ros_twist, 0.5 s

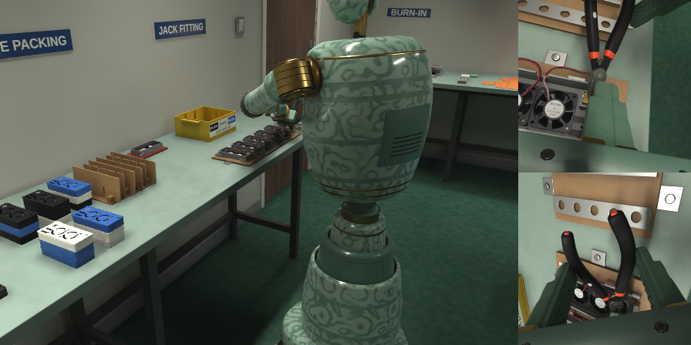R 667 -213 78, 46 24 -86, -58 -65 -49, 57. L 619 -142 50, 38 -67 -64, -87 -50 0, 0. Base. Camera -935 956 607, 79 -47 -38, -51 -86 0

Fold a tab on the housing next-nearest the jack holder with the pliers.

right_twist: {linear: {x: -0.031, y: 0.058, z: 0.015}, angular: {x: 0.00, y: -0.01, z: -0.01}}
right_gripper: {position: 0.047}
left_twist: {linear: {x: -0.036, y: 0.057, z: 0.030}, angular: {x: 0.00, y: 0.00, z: 0.00}}
left_gripper: {position: 0.000}
cmd_vel: {linear: {x: 0.000, y: 0.000}, angular: {z: 0.000}}
